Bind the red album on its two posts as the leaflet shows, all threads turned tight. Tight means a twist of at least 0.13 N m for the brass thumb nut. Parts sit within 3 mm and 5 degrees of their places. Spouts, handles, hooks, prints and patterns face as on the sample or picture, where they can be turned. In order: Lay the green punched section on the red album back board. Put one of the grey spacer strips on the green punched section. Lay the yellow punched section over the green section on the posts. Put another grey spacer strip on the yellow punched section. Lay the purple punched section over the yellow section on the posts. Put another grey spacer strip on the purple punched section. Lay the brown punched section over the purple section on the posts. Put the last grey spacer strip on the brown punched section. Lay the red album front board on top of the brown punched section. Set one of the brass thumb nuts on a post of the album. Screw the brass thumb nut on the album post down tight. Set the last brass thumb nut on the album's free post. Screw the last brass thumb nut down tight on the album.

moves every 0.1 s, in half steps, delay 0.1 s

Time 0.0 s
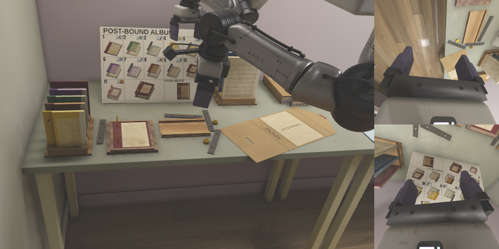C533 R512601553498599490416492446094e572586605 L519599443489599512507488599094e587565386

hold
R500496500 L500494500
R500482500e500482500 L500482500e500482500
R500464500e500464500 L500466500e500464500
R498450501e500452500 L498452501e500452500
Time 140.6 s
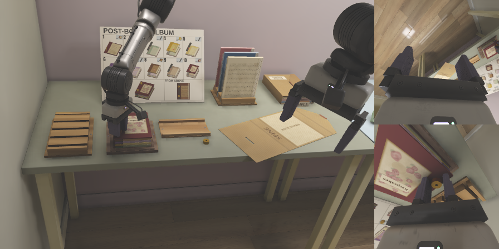C533 R461657478500600500476500403028e481568545 L562578373483599499426488566094e649544392

R498500501500382500500
R500500500502382499500
R500500500502384499500
R500500500499384498500
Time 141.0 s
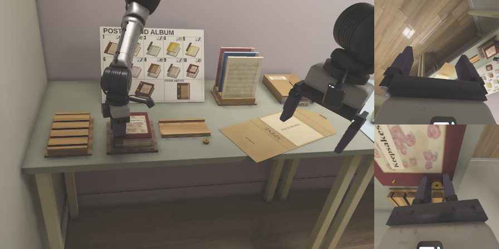C533 R461658478499600500546500411028e472564544 L562578373483599499426488566094e649544392

R498500501499384498500e450468482
R500500500500384500500
R499498498500384500500
R502498499502384499500
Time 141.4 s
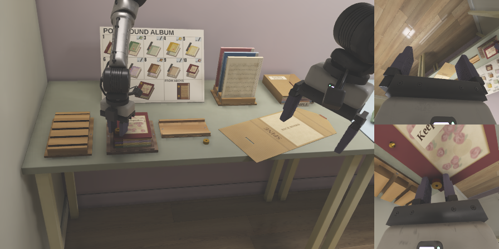C533 R460658478500600500597500474028e462558541 L562578373483599499426488566094e649544392

R500498500502384499500
R499500498500384500500
R500500500500384500500
R500500500500384500500
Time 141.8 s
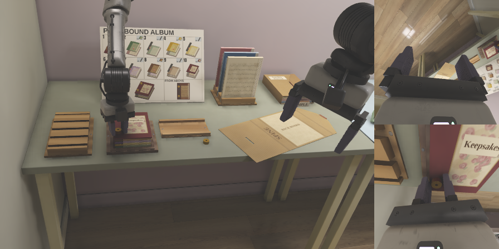C533 R460657478500600500585500553028e456553536 L562578373483599499426488566094e649544392

R500500500500382500500
R500500500500384500500
R500500500500384500500
R499500498500384500500
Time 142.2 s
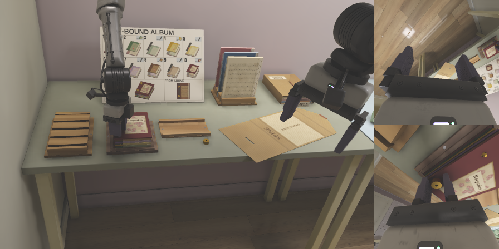C533 R461657478500600500508500600028e450549530 L562578373483599499426488566094e649544392

R498500501502384499500
R500500500502382499500
R502498499500382500500
R500498500500384500500
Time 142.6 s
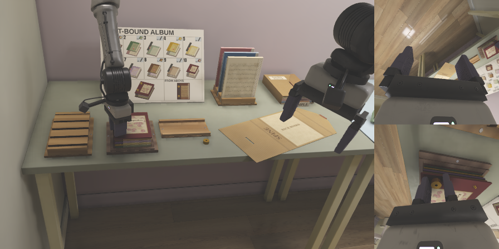C533 R460657478500600500432500573028e447545525 L562578373483599499426488566094e649544392

R500500500500386500500e482478462
R500500500500388500488
R501500497500386500500
R500500500502390499500
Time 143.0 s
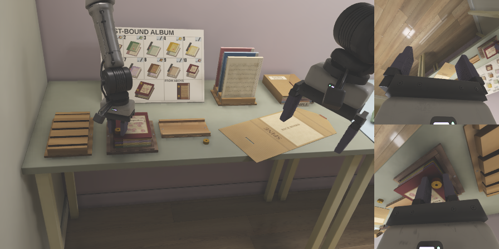C533 R460657478500600500401500511028e444542519 L562578373483599499426488566094e649544392

R500500500502426499500
R500500500500470500500
R500500500500494500500
hold
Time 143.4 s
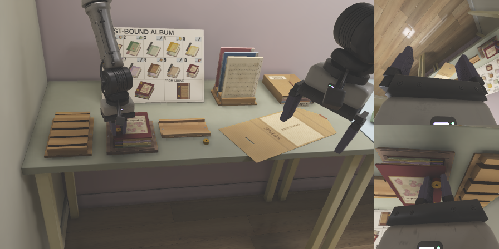C533 R461657478500600500409500459019e443540514 L562578373483599499426488566094e649544392

hold
hold
R500500500500546500504e499500498
R500500500500590500500
R500500500500612500500
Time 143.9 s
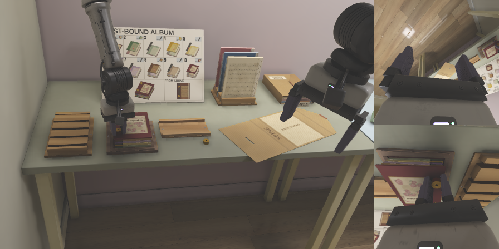C533 R461657478500600500402500478019e443540515 L562578373483599499426488566094e649544392

R500500500500614500500
R500500500500614500500
R500500500500612500500
R500500500500612500500
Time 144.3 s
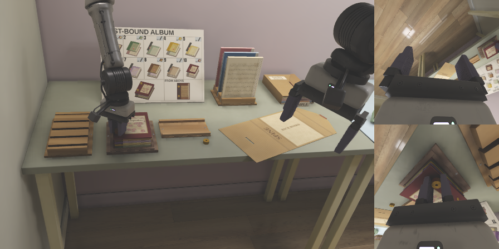C533 R461657478500600500411500546019e445543520 L562578373483599499426488566094e649544392

R500500500500614500500
R500500500500614500500
R500500500500612500500
R500500500500612500500
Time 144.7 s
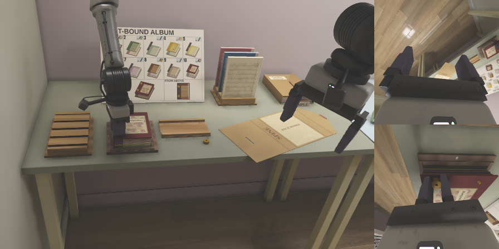C533 R461657478500600500472500596019e448546526 L562578373483599499426488566094e649544392

R500500500500614500500
R501500502500614500500
R501500502500614500500
R501500502501614502500
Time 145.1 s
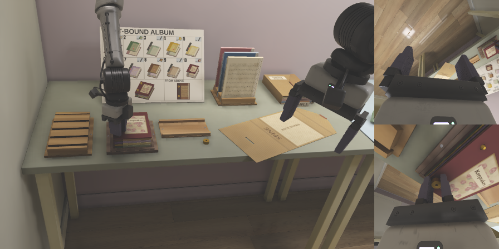C533 R460657478500600500549500587019e451550531 L562578373483599499426488566094e649544392

R500500500501614502500
R500500500500612500500
R500500500500612500500
R500500500500614500500
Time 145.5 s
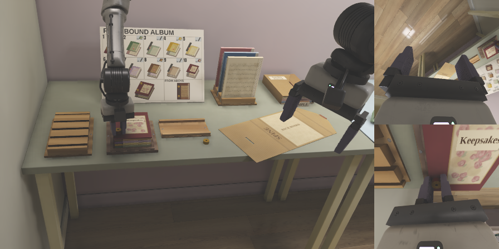C533 R460657478500600500599500515019e458555537 L562578373483599499426488566094e649544392

R502500499500614500500
R502500499500614500500
R502500499500614500500
R500500500500614500500
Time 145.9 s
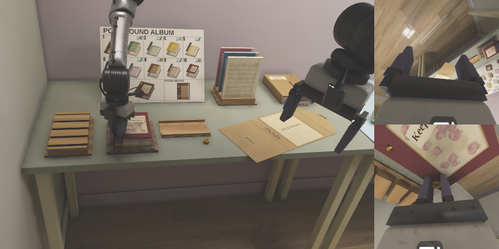C533 R460657478500600500585500447019e463558541 L562578373483599499426488566094e649544392

R500500500500612500500
R502500499500612500500
R502500499500614500500
R502500499500614500500
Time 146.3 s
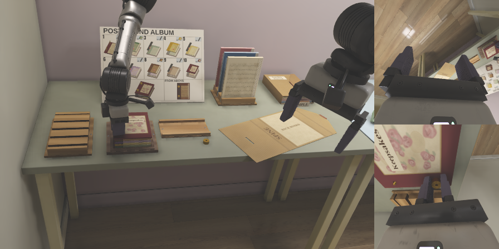C533 R460658478500600500511500401019e475565545 L562578373483599499426488566094e649544392

R502500499500614500500
R502500499500612500500
R502500499500614500500e561528494
R502500499500614500500
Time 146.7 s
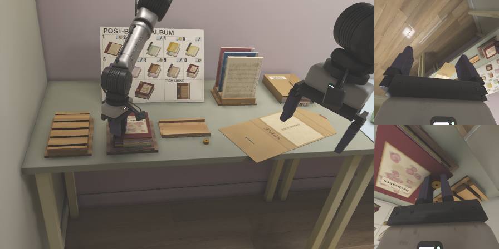C533 R460658478500600500444500417019e484570545 L562578373483599499426488566094e649544392

R502500499500614500500
R502500499500612500500e567528478
R501500497500612500500
R499500496500612500500e600534442
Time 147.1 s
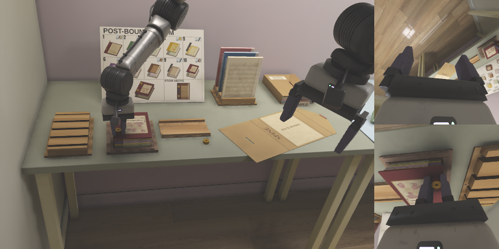C533 R460658479500600500401500483019e498576542 L562578373483599499426488566094e649544392

R499500496500606500510e623534410
R503500498500570500509
R503500498500528500500e537506466
hold
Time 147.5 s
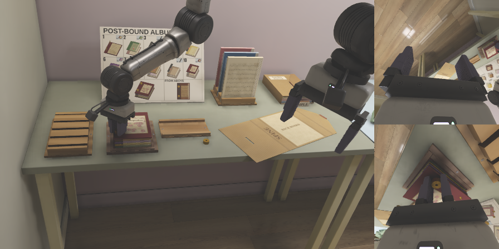C533 R460658478500600500413500550019e517581529 L562578373483599499426488566094e649544392

hold
hold
hold
R499500498
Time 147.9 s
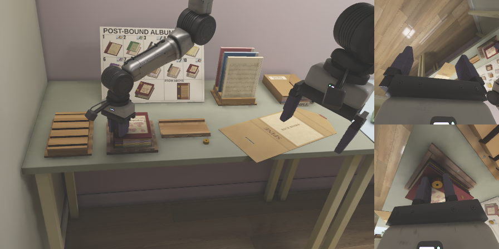C533 R461658479500600500414500551028e518581528 L562578373483599499426488566094e649544392

hold
hold
R500500500500456500500e495498503
R500500500500412500500
R500500500500390500500
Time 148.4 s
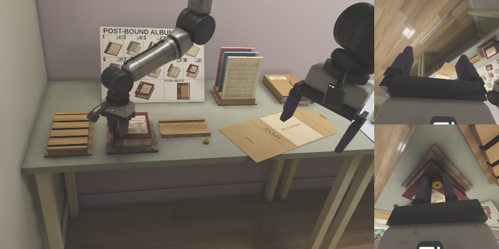C533 R461658478500600500406500533028e518581528 L562578373483599499426488566094e649544392

R498500501500388500500
R500500500499388498500
R500500500499388498500e432480542
R498500501500388500500
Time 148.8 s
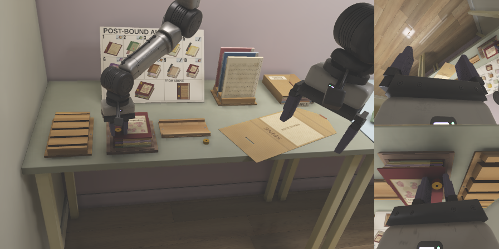C533 R461658478500600500410500456028e508579537 L562578373483599499426488566094e649544392

R498498501500390500500
R500498500499390498500
R500500500499388498500
R500500500500388500500e429470513
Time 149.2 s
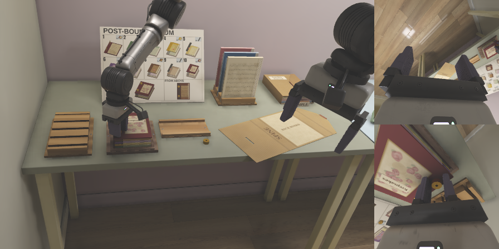C533 R461658478500600500478500403028e491573544 L562578373483599499426488566094e649544392

R500500500500390500500
R500498500500388500500
R500500500500388500500
R499500498500390500500
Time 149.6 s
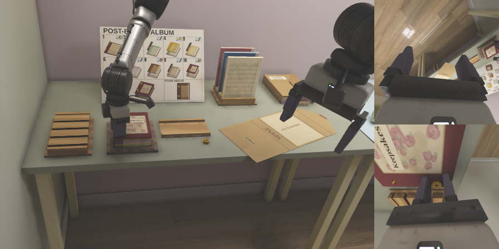C533 R461658478499600500545500411028e480568545 L562578373483599499426488566094e649544392

R497500499502390499500
R498498501502388499500
R500500500499388498500
R502500499499388498500
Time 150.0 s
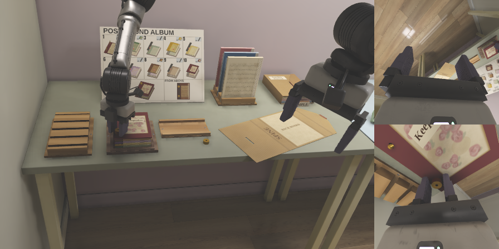C533 R460658478500600500598500479028e467561542 L562578373483599499426488566094e649544392

R500500500500390500500
R500498500500388500500
R500500500500388500500
R500500500500388500500
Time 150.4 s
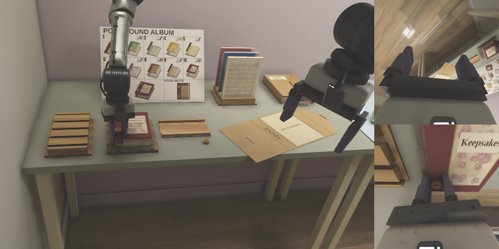C533 R461658478500600499584501555028e460556539 L562578373483599499426488566094e649544392

R500500500502390499500
R500498500502388499500
R499500498500388500500
R500500500500388500500
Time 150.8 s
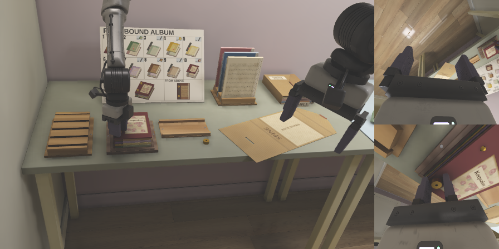C533 R461658478500600500520500598028e454552534 L562578373483599499426488566094e649544392

R500500500500388500500
R500498500500388500500
R500500500500388500500
R500500500500390500500
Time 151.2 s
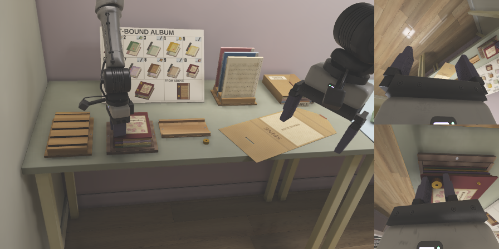C533 R461658478500600500444500583028e450548530 L562578373483599499426488566094e649544392

R500500500502388499488
R500500500502388499500
R500500500500396500500
R500500500500432500500
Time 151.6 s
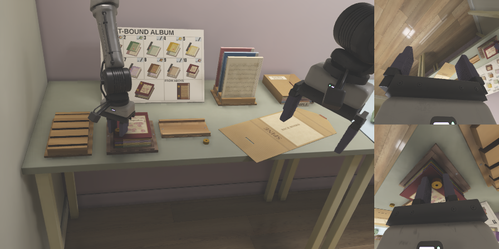C533 R461658478500600500404500529027e448546525 L562578373483599499426488566094e649544392

hold
hold
hold
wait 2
R500500500500546500504
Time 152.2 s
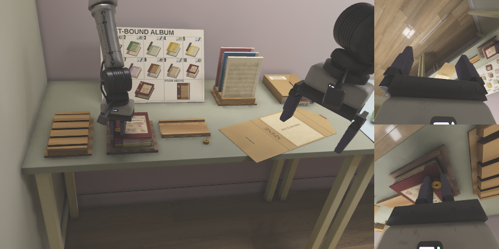C533 R461658478500600500400500509020e446545523 L562578373483599499426488566094e649544392

R500500500500590500500
R500500500500614500500
R500500500500616500500
R500500500500616500500
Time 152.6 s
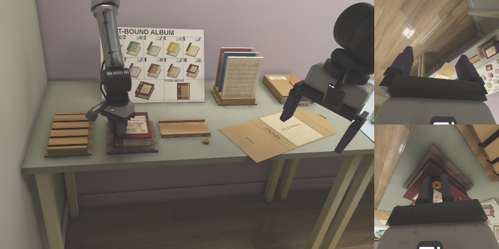C533 R461658478500600500423500564019e449548528 L562578373483599499426488566094e649544392

R500500500500616500500
R500500500500616500500
R500500500500616500500
R500500500500616500500
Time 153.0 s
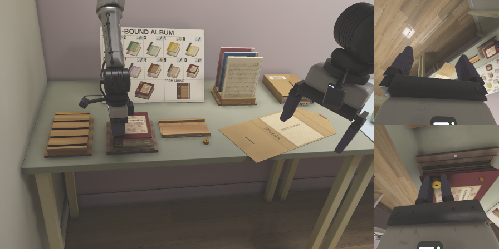C533 R460658478500600500494500600019e453551533 L562578373483599499426488566094e649544392

R500500500500616500500
R500500500500616500500
R500500500500616500500
R502500499501616502500
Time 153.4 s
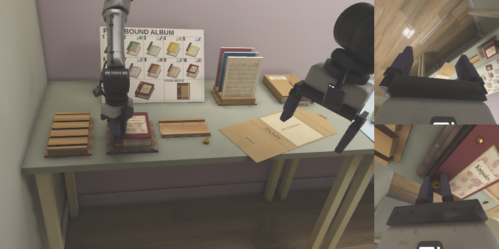C533 R460658478500600500569500572019e459555538 L562578373483599499426488566094e649544392

R502500499501616502500
R502500499500616500500
R501500502500616500500
R501500502500616500500
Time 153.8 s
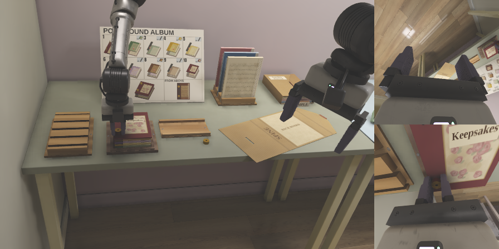C533 R460658478500600500600500499019e466560542 L562578373483599499426488566094e649544392

R502500499500618500500
R502500499500616500500
R502500499501616502500
R502500499501616502500
